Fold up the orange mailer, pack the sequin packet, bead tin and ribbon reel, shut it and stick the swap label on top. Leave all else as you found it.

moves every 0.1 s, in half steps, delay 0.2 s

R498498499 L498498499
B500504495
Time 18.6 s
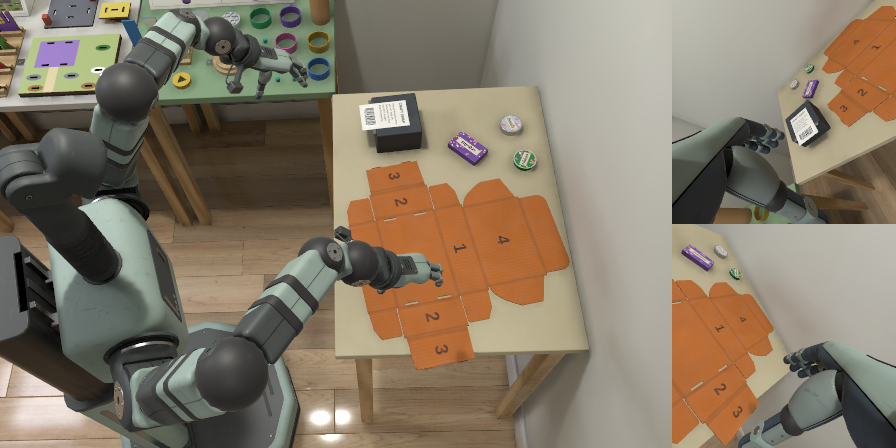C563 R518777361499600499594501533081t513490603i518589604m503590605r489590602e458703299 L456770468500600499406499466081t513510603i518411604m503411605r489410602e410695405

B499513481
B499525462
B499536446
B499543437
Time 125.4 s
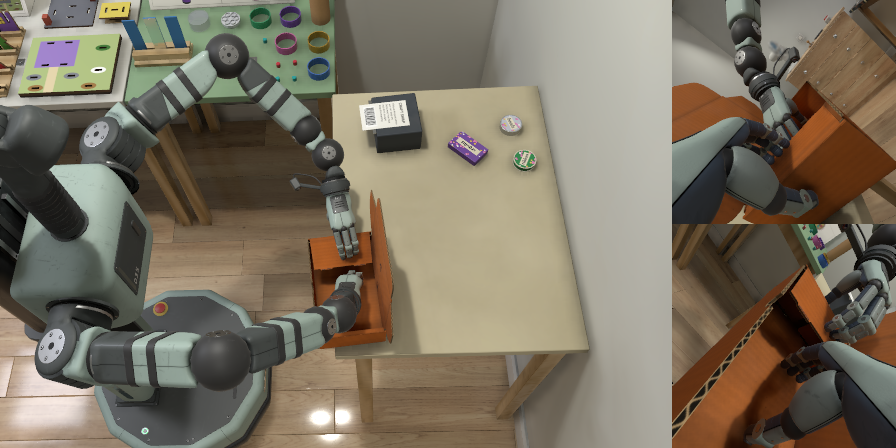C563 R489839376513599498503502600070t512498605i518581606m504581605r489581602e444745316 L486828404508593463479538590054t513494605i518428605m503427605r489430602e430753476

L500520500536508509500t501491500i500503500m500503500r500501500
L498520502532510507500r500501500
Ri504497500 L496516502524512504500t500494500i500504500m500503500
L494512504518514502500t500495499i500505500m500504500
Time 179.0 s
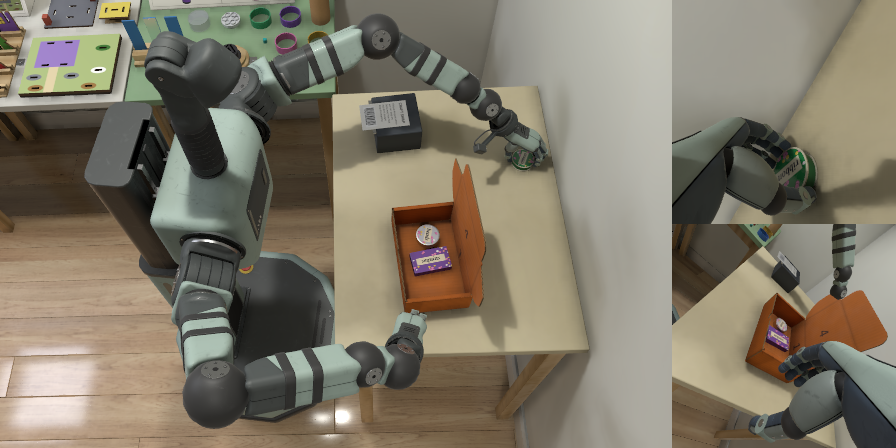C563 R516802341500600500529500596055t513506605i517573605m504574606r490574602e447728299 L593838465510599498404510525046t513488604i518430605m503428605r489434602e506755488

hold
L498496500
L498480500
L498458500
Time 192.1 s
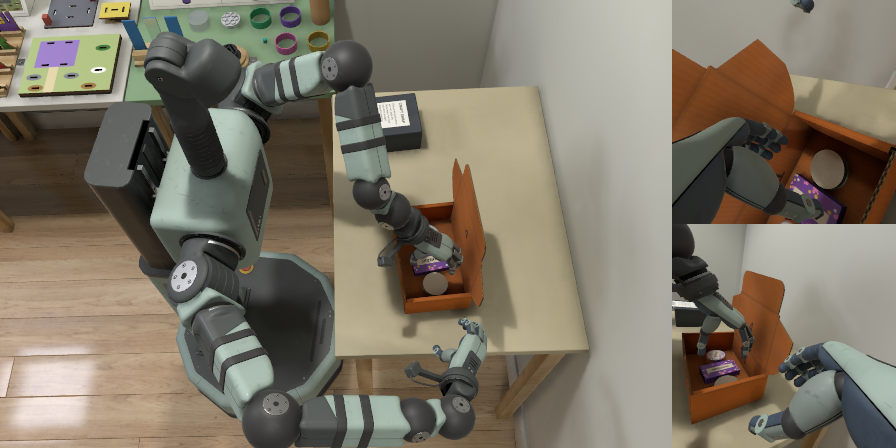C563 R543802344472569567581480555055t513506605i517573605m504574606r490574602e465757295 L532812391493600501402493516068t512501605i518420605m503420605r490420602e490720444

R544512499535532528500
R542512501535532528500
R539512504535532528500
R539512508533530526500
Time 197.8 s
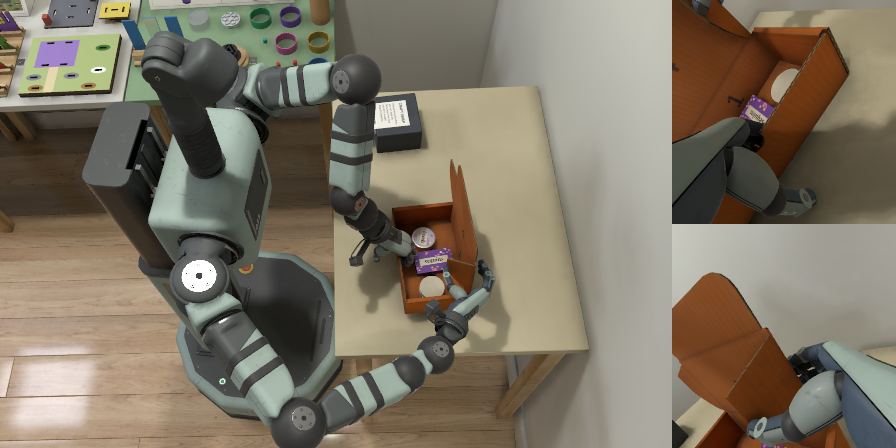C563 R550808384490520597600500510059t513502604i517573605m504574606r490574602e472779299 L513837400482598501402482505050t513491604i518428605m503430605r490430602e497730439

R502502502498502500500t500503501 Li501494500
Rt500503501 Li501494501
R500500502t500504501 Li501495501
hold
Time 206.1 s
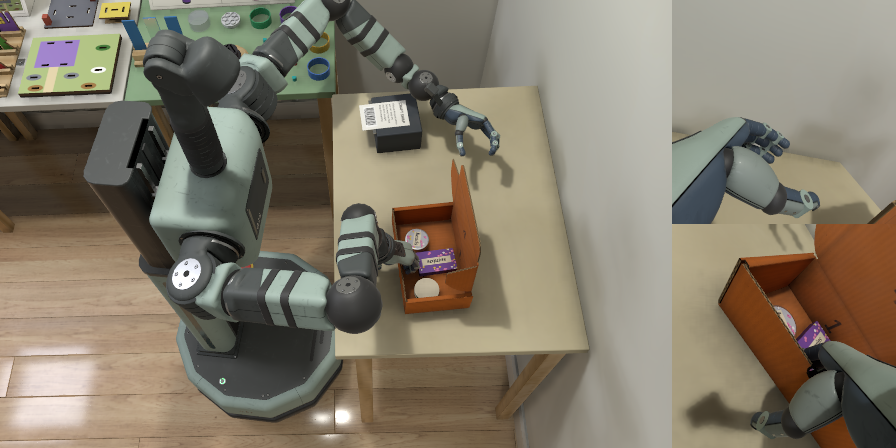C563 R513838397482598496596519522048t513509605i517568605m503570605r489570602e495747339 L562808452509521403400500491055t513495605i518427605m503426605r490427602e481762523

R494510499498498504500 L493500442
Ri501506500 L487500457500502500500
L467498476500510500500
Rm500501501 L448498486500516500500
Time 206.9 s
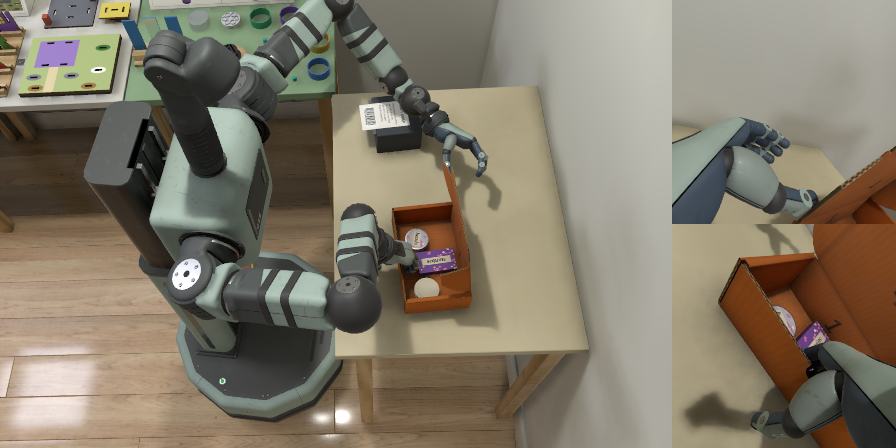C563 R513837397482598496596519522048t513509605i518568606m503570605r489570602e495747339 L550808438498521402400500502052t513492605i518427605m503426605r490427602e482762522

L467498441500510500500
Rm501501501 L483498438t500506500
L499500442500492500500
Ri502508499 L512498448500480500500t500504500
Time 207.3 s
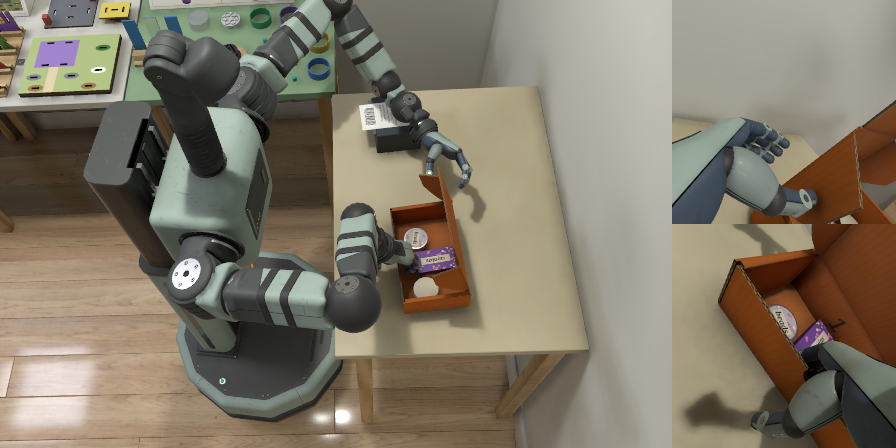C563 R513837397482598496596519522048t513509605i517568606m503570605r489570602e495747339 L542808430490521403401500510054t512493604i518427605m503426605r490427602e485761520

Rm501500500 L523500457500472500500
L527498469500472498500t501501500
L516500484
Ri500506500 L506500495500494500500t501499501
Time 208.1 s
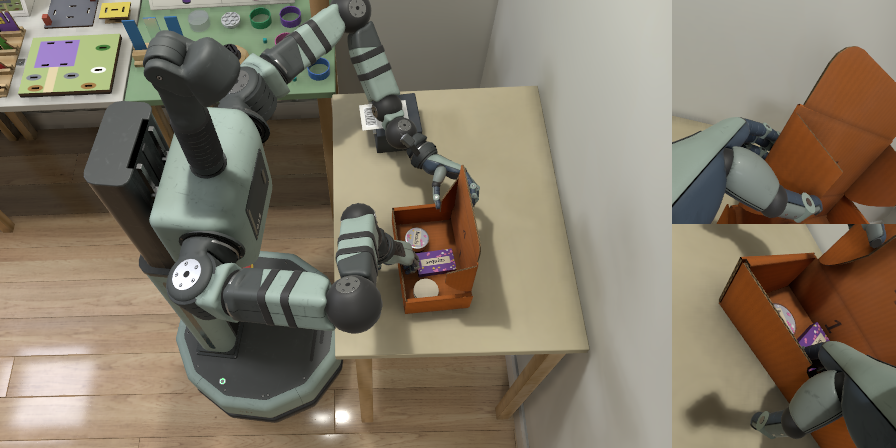C563 R513838397482598496596519522049t513509605i518571605m504570605r489570602e495747339 L547808419508521403400500492059t513498605i518427605m503426605r490427602e492761513

Lt499501500i500502500m500501500r500501500
L500498498i500505500m500505500r500504500
Rm500501501 L498496498i500506500r500505500
L498492498t500501500i500505500m500505500r500505500
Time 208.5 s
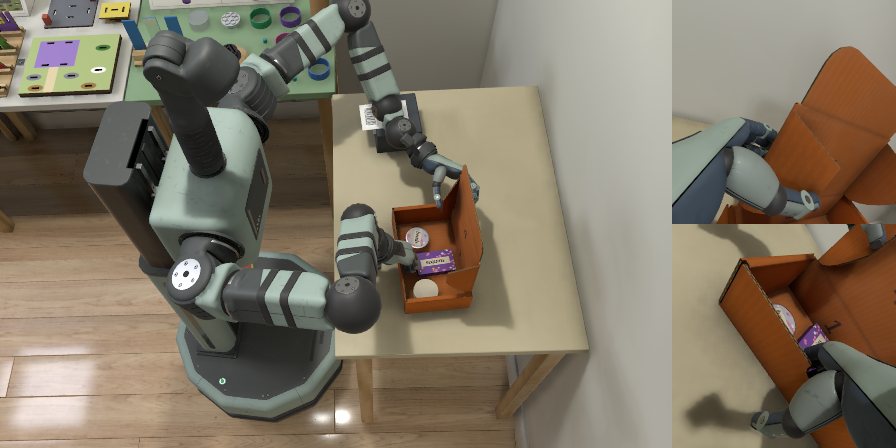C563 R513838397482598496596519522048t513509605i518570605m504569605r489570602e495747339 L547807419508521403400500492057t513496605i518428605m503427605r490427602e492761513

Ri500505500m499501500 L498492498i500505500m500505500r500505500
L498492498t501501500i500505500m500505500r500505500
L498492498i500505500m500505500r500505500
L498492498i500505500m500505500r500505500
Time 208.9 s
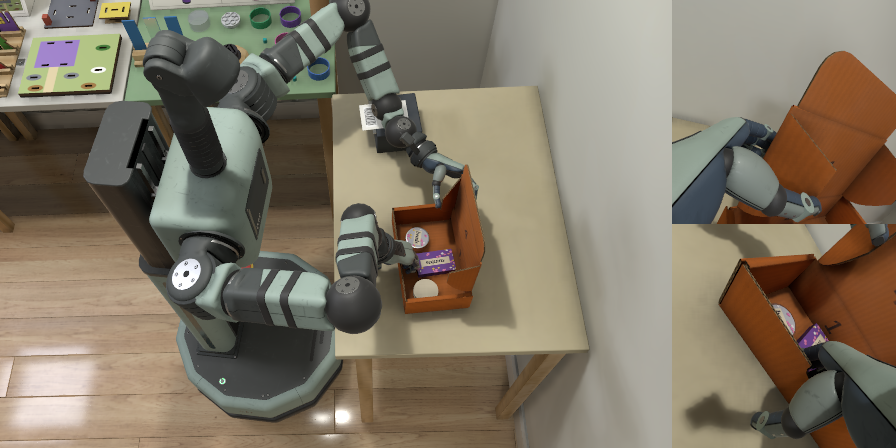C563 R513838397482598496596519522048t513509605i517570605m504569605r489570602e495747339 L547806419508521403400500492052t512498605i518434605m503433605r490433602e492760513

L498492498t501500500i500505500m500505500r500505500
Li500505500m500505500r500505500
Li500499500m500505500r500505500
Ri501504501 Lt501496501i500502500m500501500r500505500
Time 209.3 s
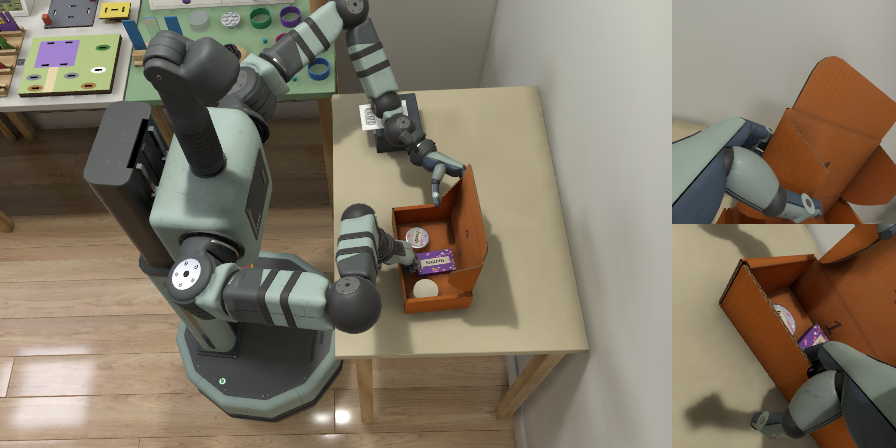C563 R513838397482598496596519522048t513509605i517570605m503569605r489570602e495747339 L547805419508521403400500492048t512501604i518440605m503440605r490440602e491760514

Rm499502501 Lt501479500i500509497m500504498r500503499
Lt502464496i499518495m500508497r500505498
Ri501505500 Lt503458492i499520493m501510496r500507498
Rm500501500 Lt502472493i500517493r500505499
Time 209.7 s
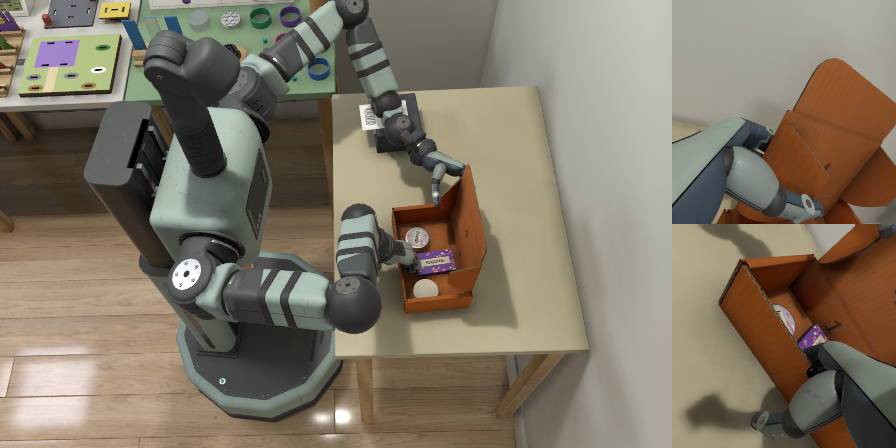C563 R513837397482598496596519522048t513509605i517569606m503570606r489570602e495747339 L547805419508521403400500491039t512494605i518443605m503442605r490443602e491760514

Lt502479491i499525490m501514497
Li499524491m500513498r500502500
Lt501484493m500513498r500502500
Lt502479490i498523489m500512496r500502500
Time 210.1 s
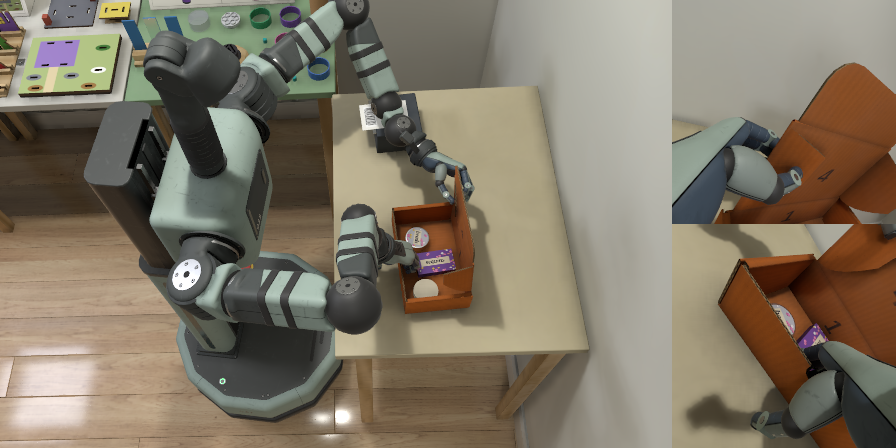C563 R513838397482598496596519522048t513509605i518570605m503570605r489570602e495747339 L547805419508521403400500491003t513469602i518455603m504453602r490449601e491760514

Lt503475488i498522489m500512496r500502500
Ri501505500 Lm500512496r500502500
Rt500497500i501508500m500505500r500503500 Lt502484494i499513494m499508497r500501500
Rt500493500i501513499m500509500r500506500 L496500500t500497499i500502499m499501499r500499500
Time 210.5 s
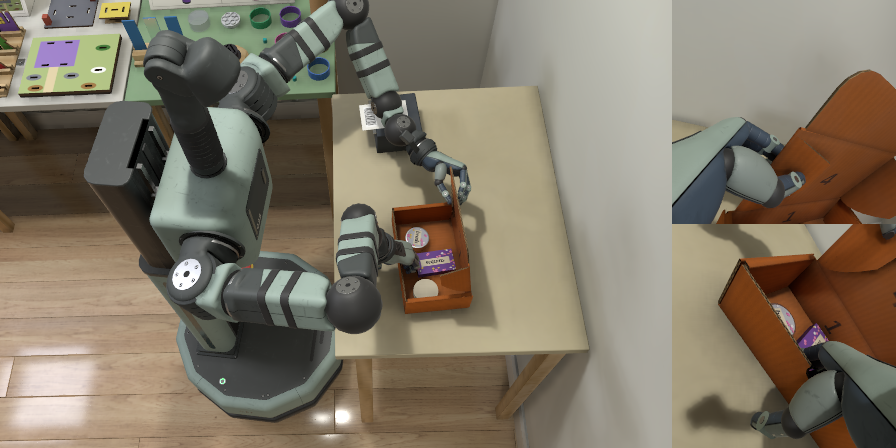C563 R513838397482598496596519522048t513509605i518570605m503570605r489570602e495747339 L547805419509521403400500491002t512473603i517460604m506458605r490451601e491760514

Rt500490500i501518499m500514500r500509500 Lt500499500i500499500m501499499r500498500
Rt500489500i501521498m500518499r500510500 L496500500t500500499i500498500m500498499r500498500
Rt500489499i501526495m500522498r500511500 L496500502i500499499m500499499r500498500
Rt500490498i502530490m500522497r500511500 L495500507t500500499i500500499m500499499r500498500
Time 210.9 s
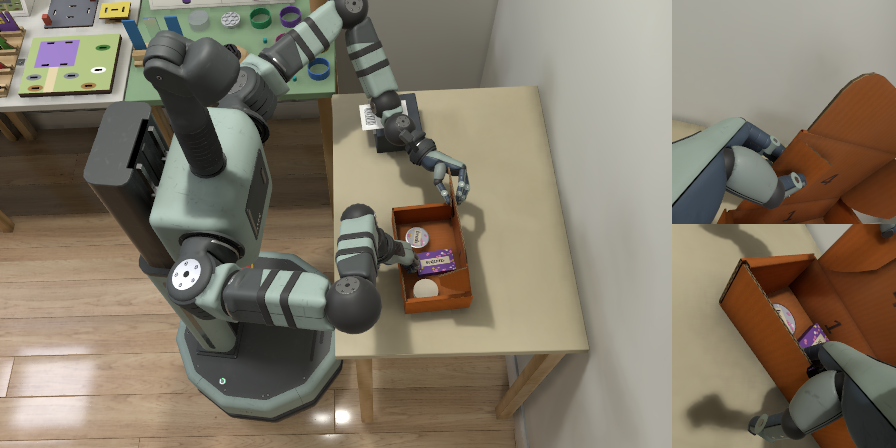C563 R513837397482598496596519522060t513502605i518572606m503576605r489577602e494747338 L546805419508521403400500491006t512475603i517458605m505456605r490450601e491760514

Ri501525489m500519497 L494500515t501502500i500498499m500498499r500495500
Rt500496499i500503498 L491500523t501507501i500488499m500490499r500491501
Ri499492505m500519498 L486500534t501512501i500483499m499485499r500489501
Ri499489506m499515498 L483500546t502515501i499478498m499481499r500488501
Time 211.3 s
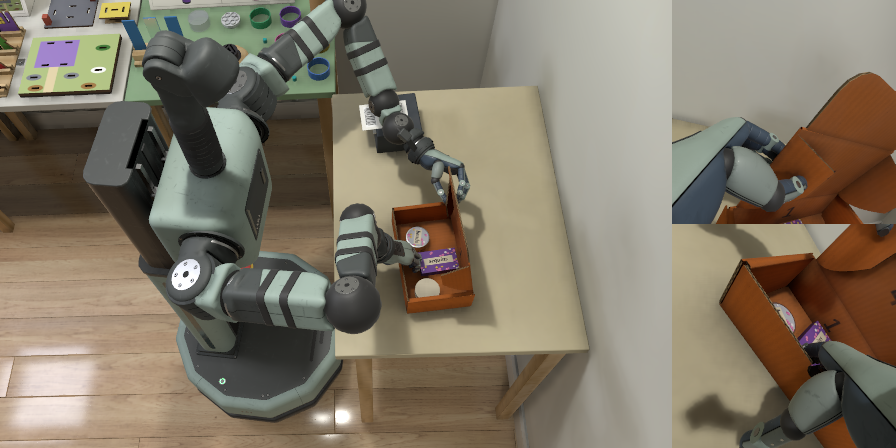C563 R513837397483598496596518522081t513490603i519601598m504591603r489590602e495747339 L545805422508521403400500491018t512480603i518451605m505449605r490445601e489760516

R496510496i499492504m499511499 L480502557t501511500i499482497m498484498
R498500496m499507500 L481502561t500503500i500494500m498493499r500495500
R498488496i500498501m499502501 L481502561t499498500i501502502m499501501r500499500
R500470498m500498502 L479502561502500500500t499496501m500505502
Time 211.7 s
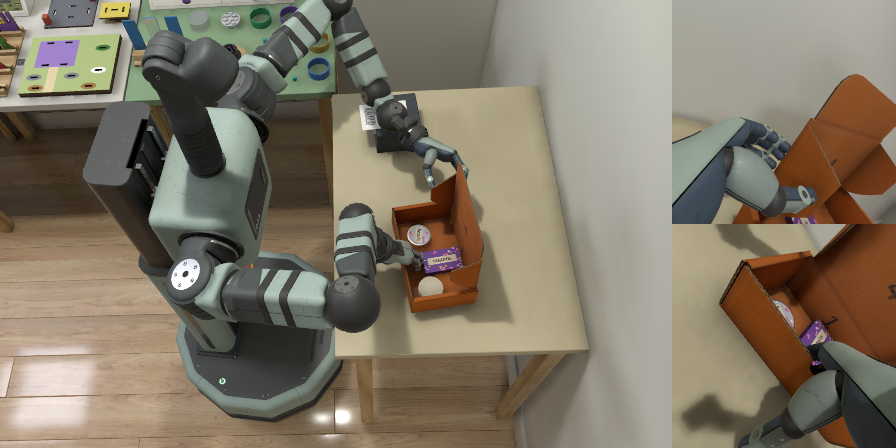C563 R513837397482598496596518522081t513489603i518590604m503602602r489590602e495747339 L541805433509520402400500491051t513493604i517429603m504429603r490434602e478761525

R498452498m500491502e489476489 L478488553508498499500t500496500i500504501e416528542
R496442496m500489502 L479454529524498499500e415524534
R496438496m500491501 L483428506538498500500t500498500
R497428494m500495501 L485410496548500499500t500499500
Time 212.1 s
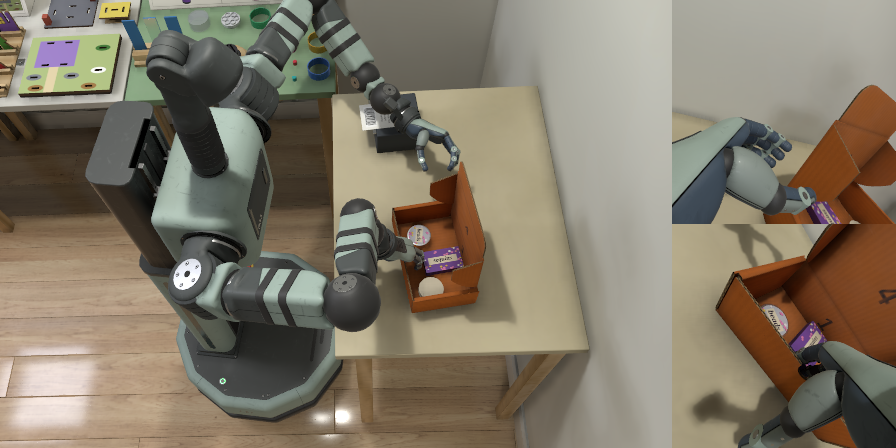C563 R513831397480598495595520522081t513490603i518589604m503597604r489590602e492742337 L538804443509524403400500490042t513489604i518434605m503434605r490433602e461766533

R499420490 L486406498554498498500
R491428473 L486398498560498497500e524408479
R482444450 L484396498562496497500e530386466
R476458432 L485426496544498499500e524412467
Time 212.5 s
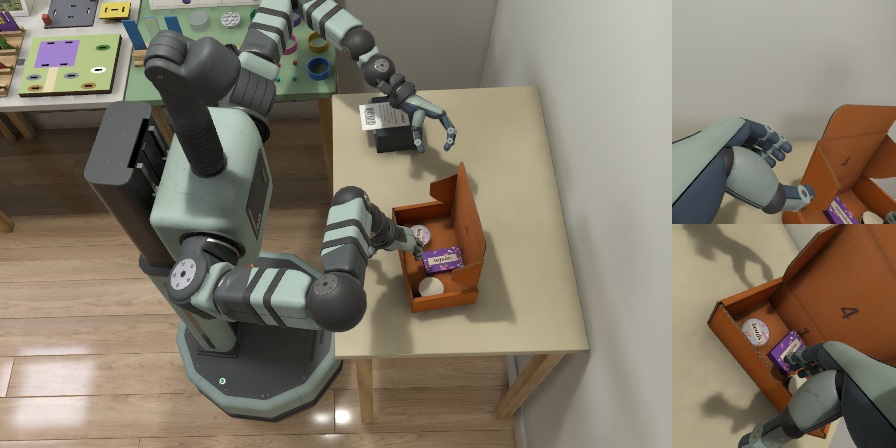C563 R513816396480598495595521522081t513490603i518589604m503590605r489590602e486732333 L535787444510555417401505491041t513487604i517434605m504434605r490434602e459757533

R476460428 L491468495520498500500
R476460430
R478462434
R498472444506486495500
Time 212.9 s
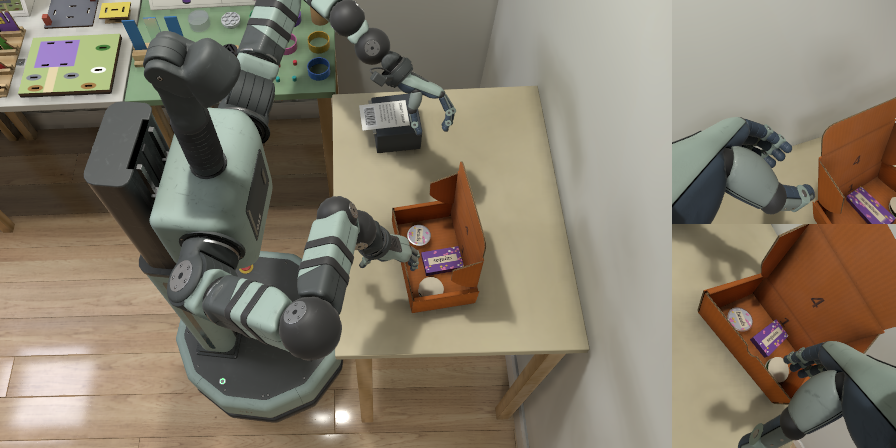C563 R509806382480598495595521522081t513490603i518589604m503590606r489590602e475729318 L534775444512574434401509491040t513487604i517434605m504434605r490434602e462745528

R525488455513468488500e459556418
R546502463518456484500
R550506464518454482500
R551504466520452482500
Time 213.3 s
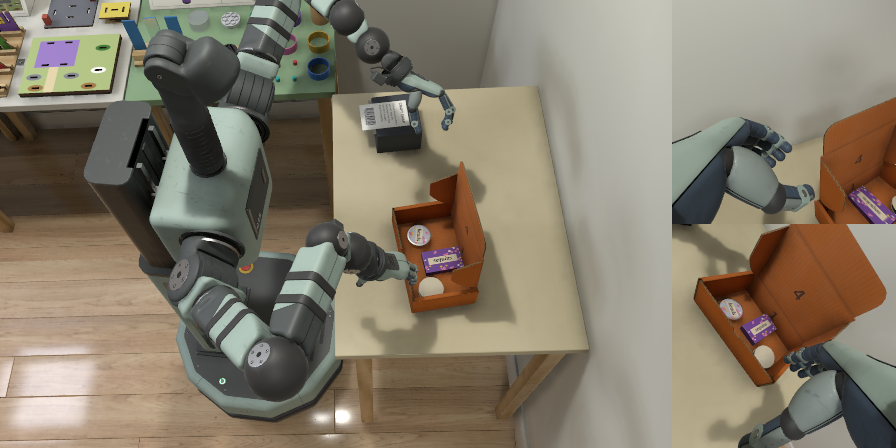C563 R511802372485599499592514537081t513490603i518589604m503590606r489590602e465738302 L533775444512574434401509491040t513487604i517434605m504434605r490434602e462745528

R549502468520452482500
R551502468520452482500
R551504468520452480500
R551506468520452480500
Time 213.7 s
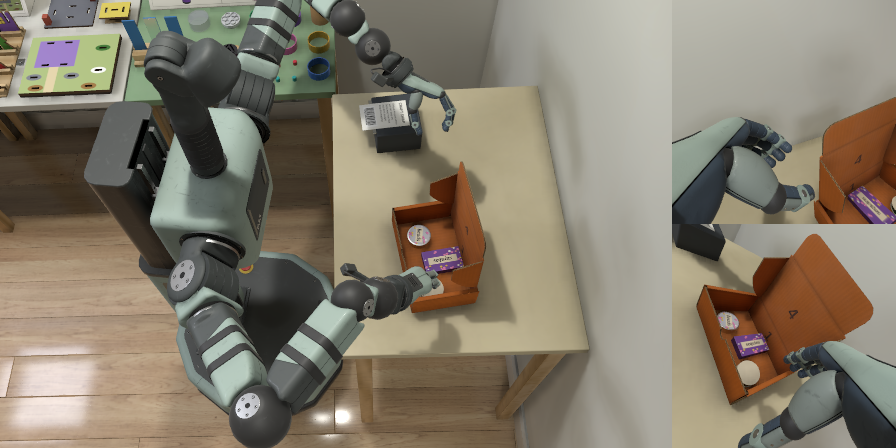C563 R522802366496599511575496566081t513490603i518589604m503590606r489590602e459750293 L534775444512574434401509491040t513487604i517434605m504434605r490434602e462745528

R551504468520452480500
R551504468520452480500
R551502470520452482500
R551504470520452482500
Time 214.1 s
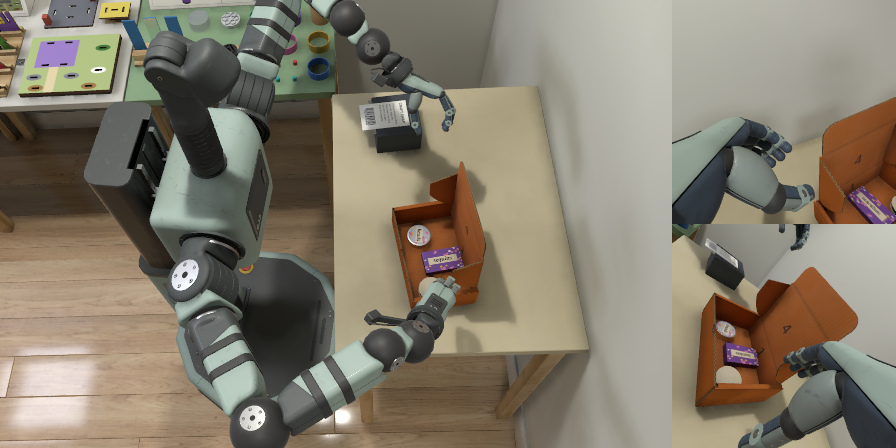C563 R534803360503596526546475585081t513490603i518589604m503590606r489590602e462755293 L534775444512574434401509491040t513487604i517434605m504434605r490434602e462745528

R551504472518452482500
R536504480513466487500
R515498490507484493500
hold
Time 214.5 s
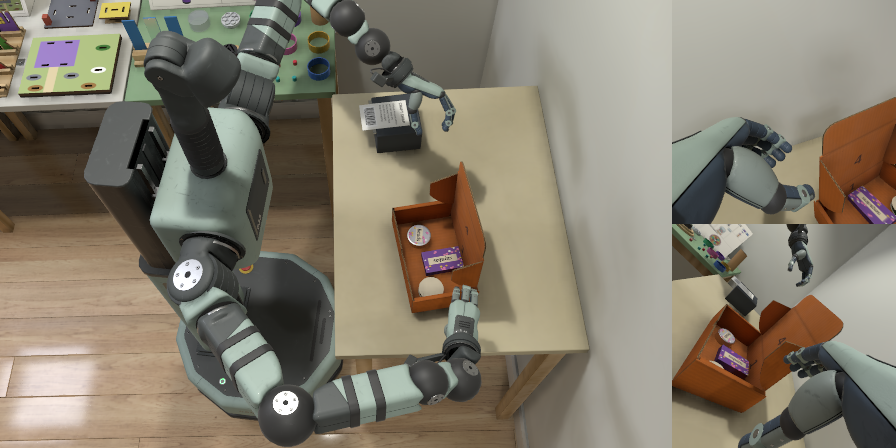C563 R545804354504591540511459591081t513490603i518589604m503590606r489590602e474757301 L534775444512574434401509491040t513487604i517434605m504434605r490434602e462745528

hold
hold
hold
R500500500 L500500502
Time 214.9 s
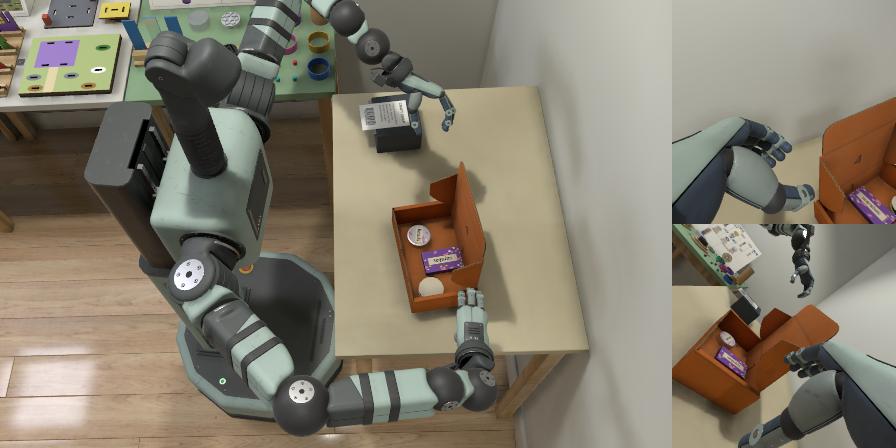C563 R545804353504590542507457590081t513490603i518589604m503590606r489590602e474757302 L533775444512574434401509491040t513487604i517434605m504434605r490434602e462746529

R498502498 L500500502
hold
hold
hold
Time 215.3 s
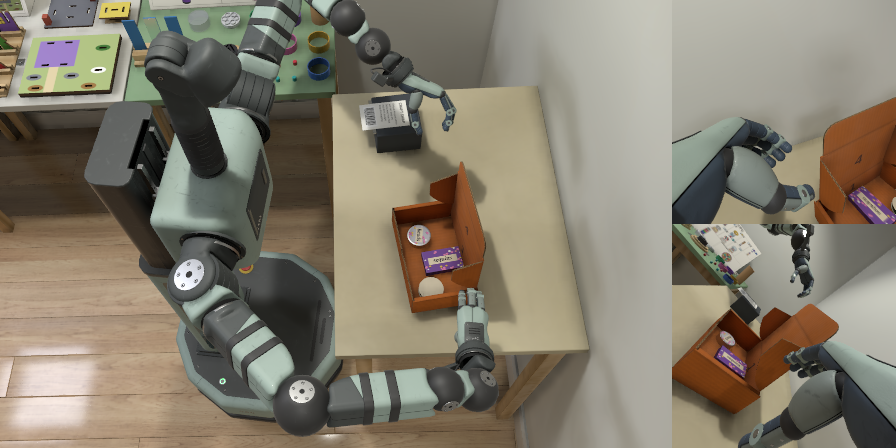C563 R546804353504591542508458590081t513490603i518589604m503590606r489590602e474757302 L534775444512574434401508491040t513487604i517434605m504434605r490434602e462746529

R498498498
B500500501
R498498496500502500500 L500500498500502500500 B499499502
R497498494 L502500496 B499499504
R495498492500502500500 L503498492500502500500 B499499505
R495498490500502500500 L505498491500502498500 B498499507
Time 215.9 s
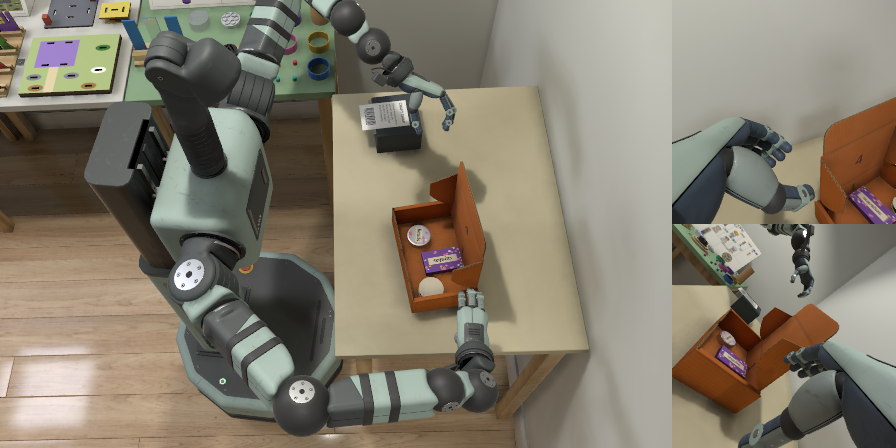C563 R546804353504591542508458590081t513490603i518589604m503590606r489590602e474757301 L534776444512574434401508492040t513487604i517434605m504434605r490434602e462746528

R497500490500504500500 L507498491500504500500 B498498508
R495498488 L507498489500504500500 B498498510
R495498484500504500500 L507498485500504500500 B497497511
R495500482500504500500 L511500485500504500500 B496497512
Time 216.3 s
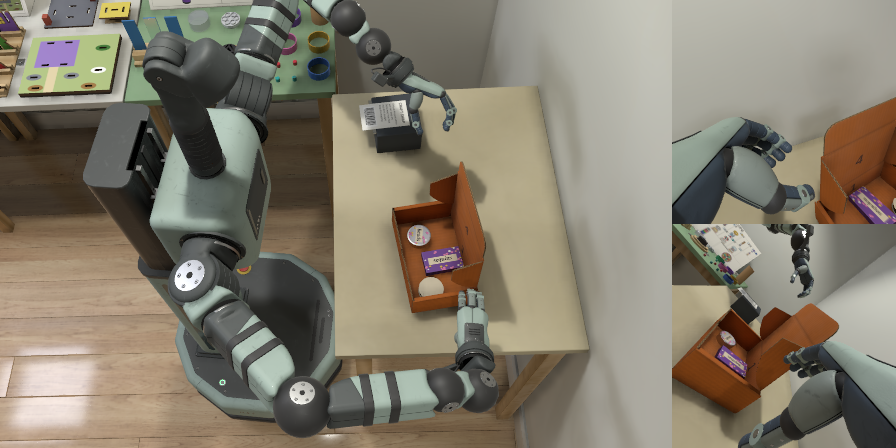C563 R546804353504591542508457590081t513490603i518589604m503590606r489590602e474757301 L534775444512574434401508492040t513487604i517434605m504434605r490434602e460744528

R493498483500506500500 L511498483500506500500 B496497513
R493498480500506500500 L511498481500506500500 B497497514
R495498480500506500500 L515498481500506498500 B496496516
R495500476500506500500 L517500479500506498500 B496496517
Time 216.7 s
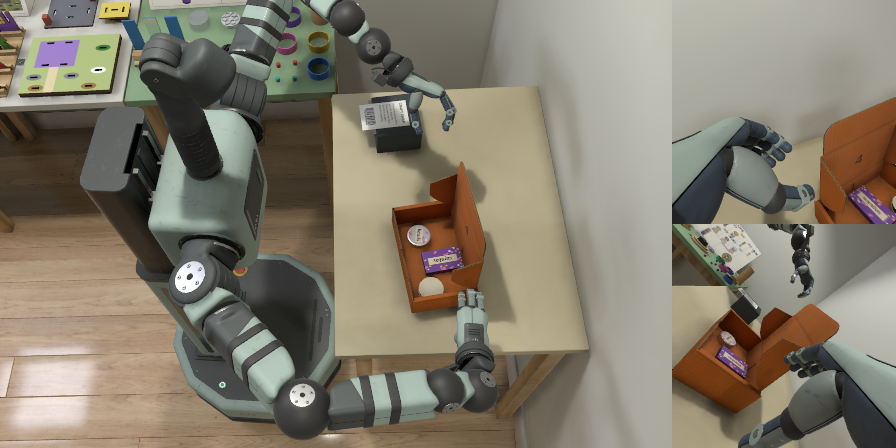C563 R545804353503591542508458590081t513490603i518589604m503590606r489590602e474758300 L534775444512574434401508492040t513487604i517434605m504434605r490434602e457741526

R493500476500508500500 L515500479500506500500 B495496518
R491498474500508498500 L516498478500508500500 B495496519
R490498474500508500500 L518498476500508500500 B495495520
R490498472500508500500 L518498474500508500500 B495495521
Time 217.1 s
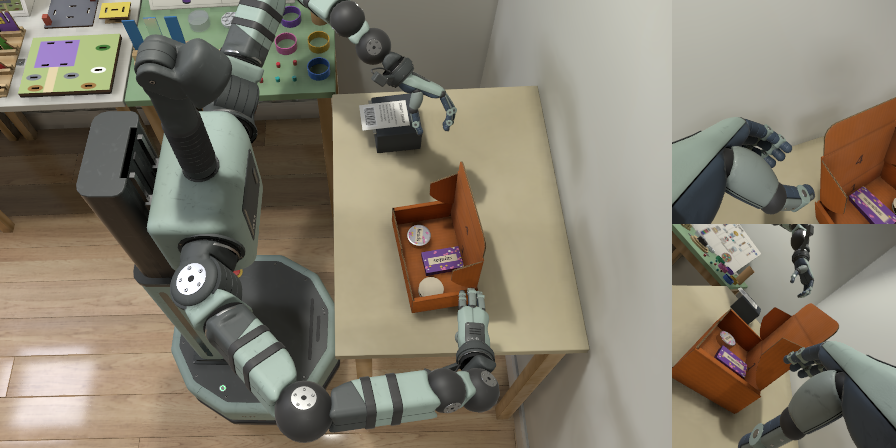C563 R546804353504591542508457590081t513490603i518589604m503590606r489590602e475758299 L534776445512574434401508491040t513487604i517434605m504434605r490434602e453739523

R493500470498508500500 L521498472498508500500 B495495522
R493500470498508500500 L521498473500508500500 B494495523
R491498472500508500500 L519498473500510498500 B494495523
R490498469500510500500 L520500471500510498500 B494494524
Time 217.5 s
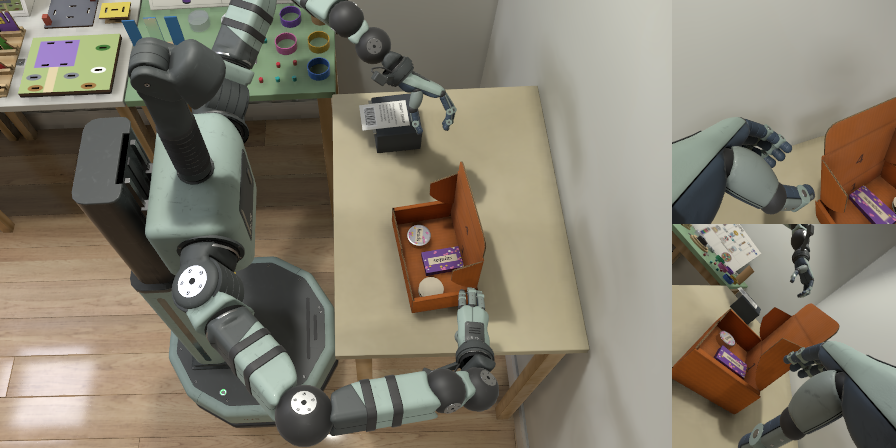C563 R546804354504591542508458590081t513490603i518589604m503590606r489590602e476758298 L534775445512574434401508491040t513487604i517434605m504434605r490434602e450736520

R489498467500510500500 L521500472500508500500 B494494524
R492498465500510500500 L525500470500508500500 B494494525
R492498465500510500500e484510486 L524498469500510500500 B494495525
R490498468500508500500 L522498471500510500500 B493494525
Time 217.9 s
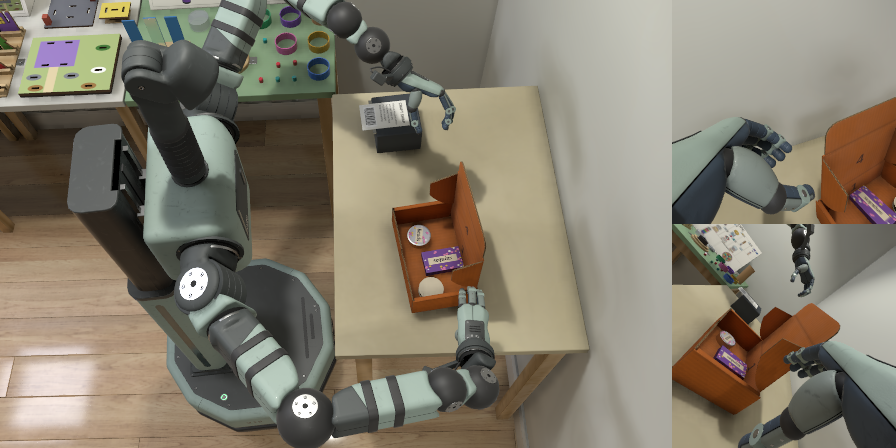C563 R546804354503591542508458590081t513490603i518589604m503590606r489590602e476758296 L534776445513574434401508491040t513487604i517434605m504434605r490434602e446734516

R489500468500510500500 L523498471498510500500 B493494526
R490498466500510500500 L524498470498510500500 B493494526
R491498464500510500500 L523498468500510500500 B494494526
R491498467500510500500 L525500471500510498500 B493494526
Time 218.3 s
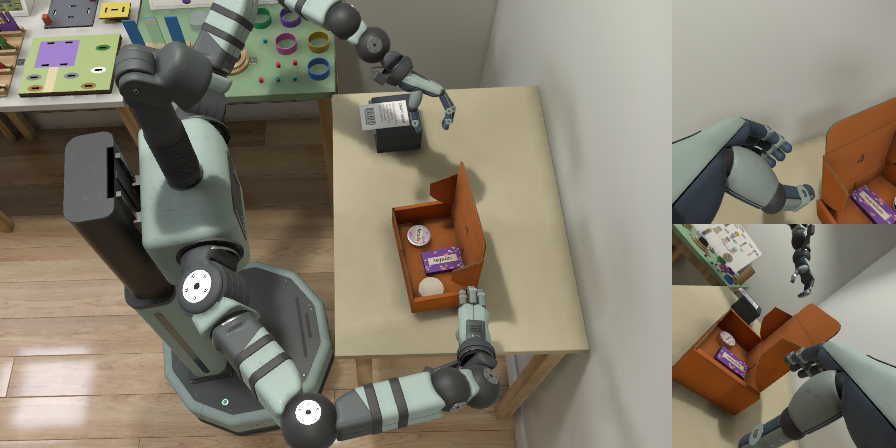C563 R546804355503591542507458590081t513490603i518589604m503590606r489590602e477760295 L534775446513574434401508490040t513487604i517434605m504434605r490434602e442733512

R491500467500510500500 L524500469500510498500 B494494526
R490498466500510500500 L524498469500510500500 B493494526
R491498466500510500500 L523498471500510500500 B494494525
R491498468500510500500 L523500471500510500500 B494494525
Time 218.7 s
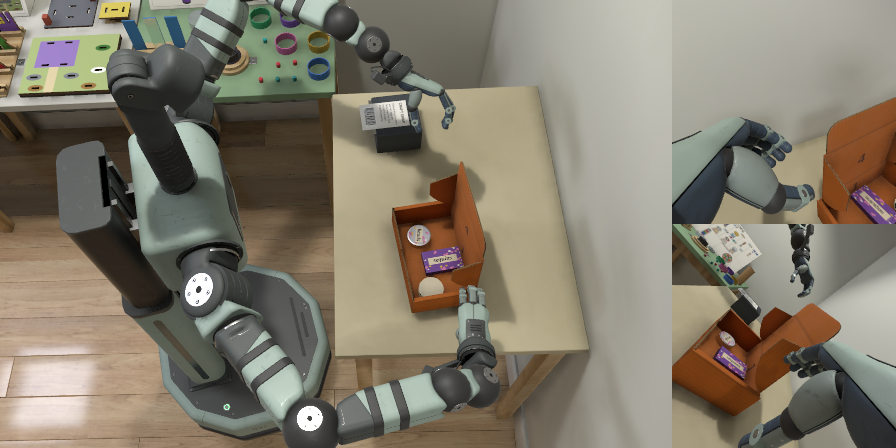C563 R546804355503591542507458590081t513490603i518589604m503590606r489590602e478761293 L534775446513574434401509490040t513487604i517434605m504434605r490434602e439732506

R491498470500508500500 L522498471498508499500 B494494525
R491498470500508500500 L522500474498508499500 B493494524
R490498469500508500500 L520498475500508500500 B494495523
R490498470498508499500 L519498473501510498500 B494495523
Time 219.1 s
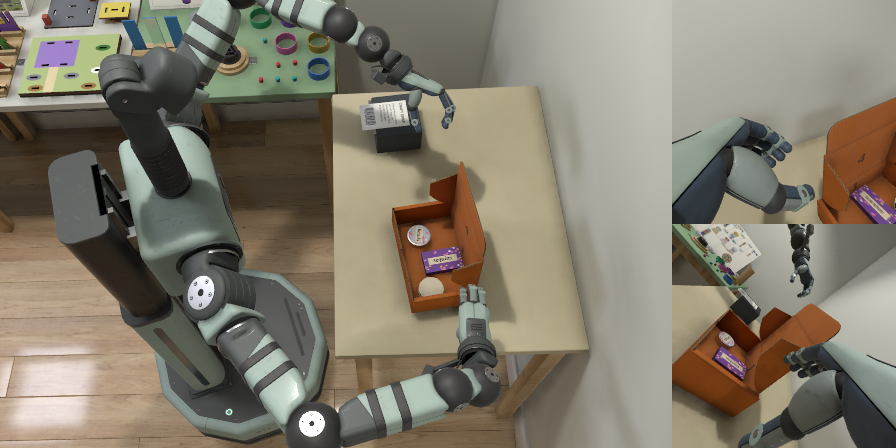C563 R547804355503591542507458590081t513490603i518589604m503590606r489590602e479763292 L534775446513574434401508490040t513487604i517434605m504434605r490434602e436733501

R492498471498508499500 L519498473501510498500 B495495523
R492498473500508500500 L520500478500508500500 B494495522
R491498474500508500500 L519498478500506500500 B495495520
R492498474500508500500 L517498477500506500500 B495495519
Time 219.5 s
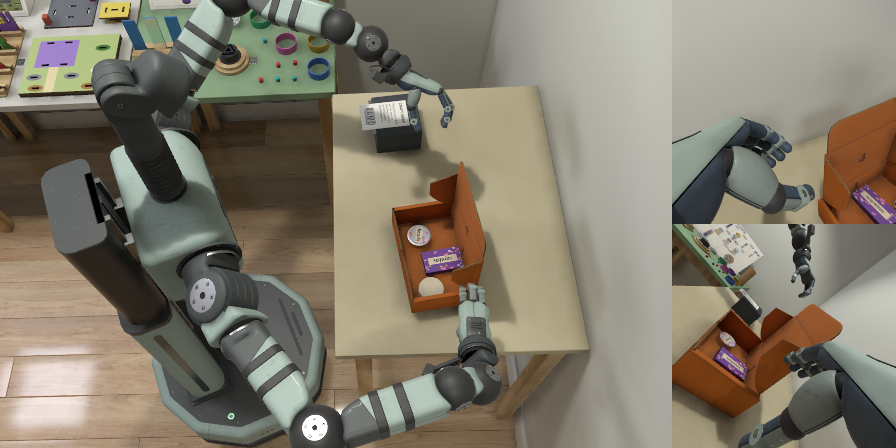C563 R547804356503591542506458591081t513490603i518589604m503590606r489590602e481764291 L533776447513574434401509490040t513487604i517434605m504434605r490434602e434733497

R491498476500508500500 L515498478498508499500 B496496518
R494498477500506500500 L516500481498506499500 B495496517
R494498481500506500500 L513500484500506500500 B496496517
R494496481500506500500 L511498483500506500500 B496496515
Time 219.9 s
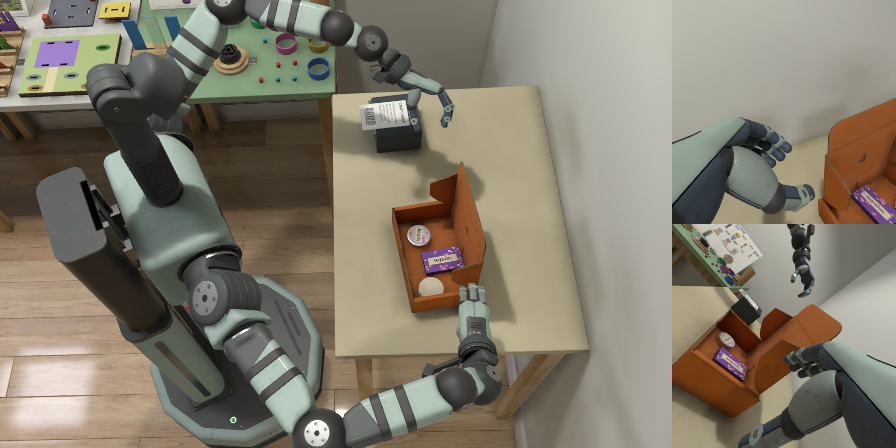C563 R547804356503591542506458590081t513490603i518589604m503590606r489590602e481766291 L533775447513574434401509490040t513487604i517434605m504434605r490434602e432735493

R493498483500506500500 L511498483500506500500 B497497514
R495498484500504500500 L510500485500504500500 B497498512
R493498487500504500500 L507498488501504498500 B497498512
R494498487 L505498491500504500500 B497498510
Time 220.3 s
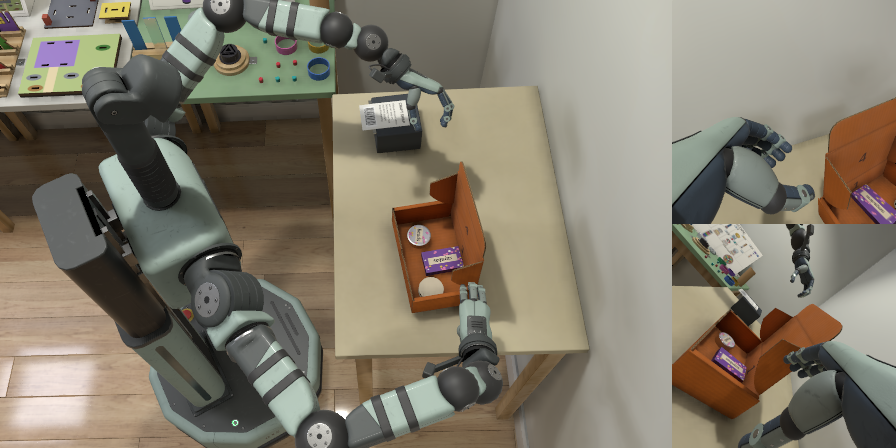C563 R547804356503591542506458590081t513490603i518589604m503590606r489590602e483768290 L533776447513574434401508489040t513487604i517434605m504434605r490434602e431735489

R493498489498504499500 L505498491 B498498509
R496498491 L506498490500502500500 B498498507
R497498493500502500500 L504500493 B498498506
R496498495 L500500496498502499500 B499499504
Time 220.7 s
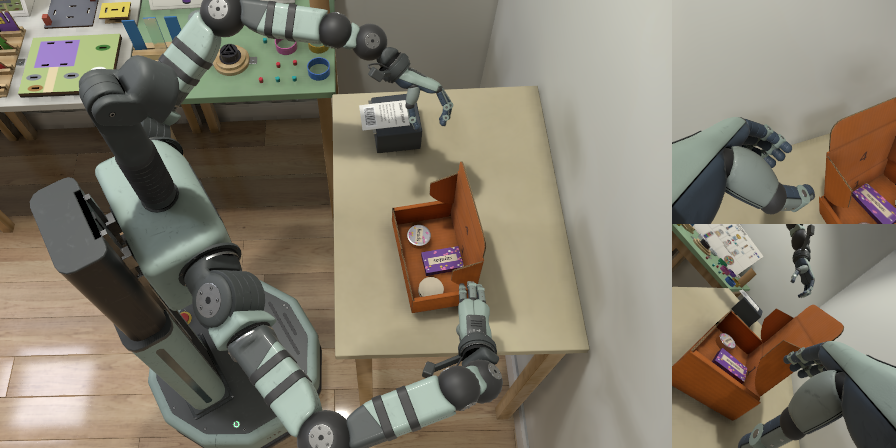C563 R547804357503591542506458591081t513490603i518589604m503590606r489590602e483769290 L533775448514574434401508489040t513487604i517434605m504434605r490434602e430736487

R495498497 B500499503
R496498500 L497498501
hold
hold
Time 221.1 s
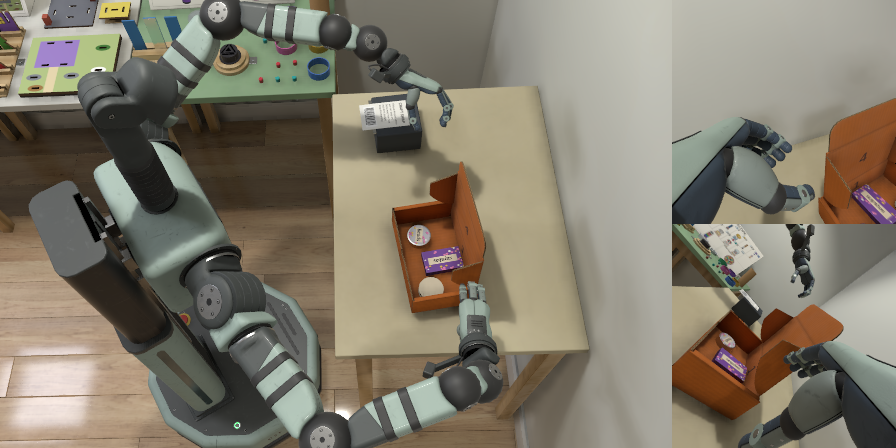C563 R547804357502591542505458591081t513490603i518589604m503590606r489590602e484770290 L533776448514574434401509489040t513487604i517434605m504434605r490434602e430736486

hold
hold
hold
L508484458505502496500
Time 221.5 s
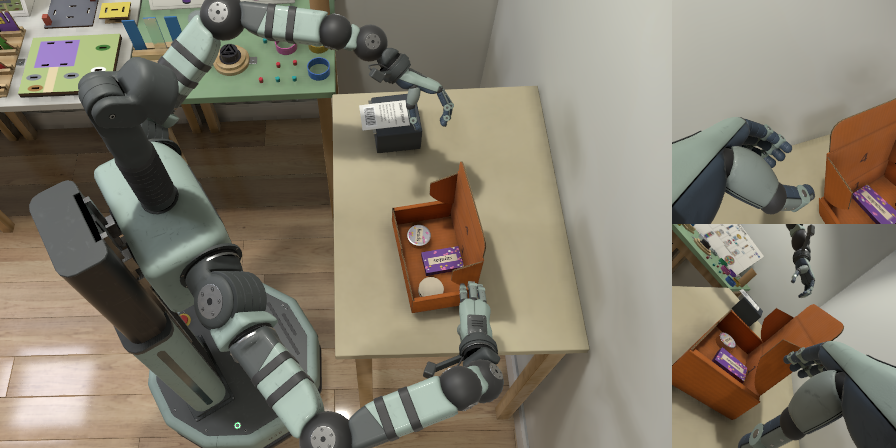C563 R547804357502591542505458591081t513490603i518589604m503590606r489590602e484770290 L533776448514574434401509489040t513487604i517434605m504434605r490434602e430736486

L518470415511504493500
L521462391515504491500
L523462392515504491500
L527468397514504492500
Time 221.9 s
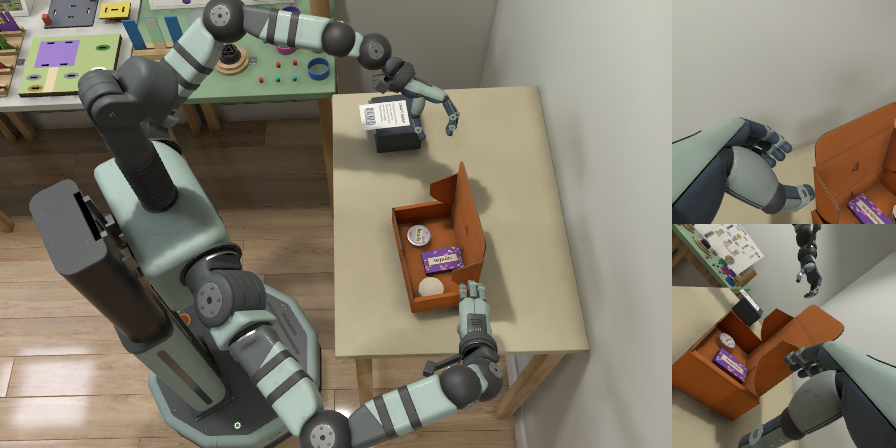C563 R547804357502591542505458591081t513490603i518589604m503590606r489590602e484770290 L537771434516577439401513492040t513487604i517434605m504434605r490434602e434732478

L534478403511502493500
L545500417
L547522435
L536540461
